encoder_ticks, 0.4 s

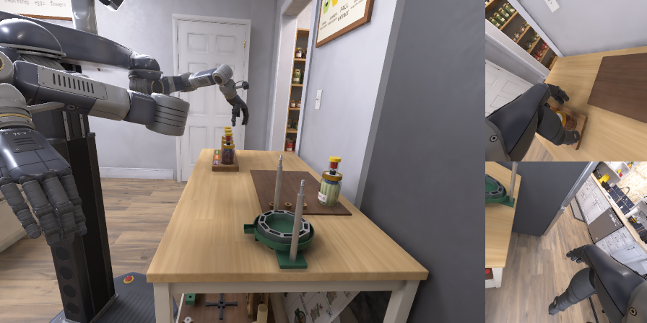R joints -11 78 84 131 -47 -107 -92, 321 -398 209, 0 0 -100, 96 -30 0, 96, tips 15 -12 123, 21 106 124, 4 106 125, -13 107 122, -28 104 102. L joints 80 98 -80 110 64 -100 92, 418 431 275, 0 0 -100, -41 -91 0, 67, tips 15 -6 125, 24 -87 126, 7 -88 126, -10 -41 66, -21 -39 59. Torso joints 593. Base. Camera 661 -646 406, -19 94 -28, 98 21 5
1918,2938,3003,3543,1516,832,1005,96,15,-12,123,21,106,124,4,106,125,-13,107,122,-28,104,102,2958,3165,1139,3303,2775,913,3094,67,15,-6,125,24,-87,126,7,-88,126,-10,-41,66,-21,-39,59,593,0,0,2048

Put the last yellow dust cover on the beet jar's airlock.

1919,2939,3001,3543,1514,831,1006,96,15,-12,123,21,106,124,4,106,125,-13,107,122,-28,104,102,2949,3166,1143,3304,2777,915,3091,67,15,-6,125,24,-87,126,6,-88,126,-10,-41,66,-21,-39,60,592,0,0,2048
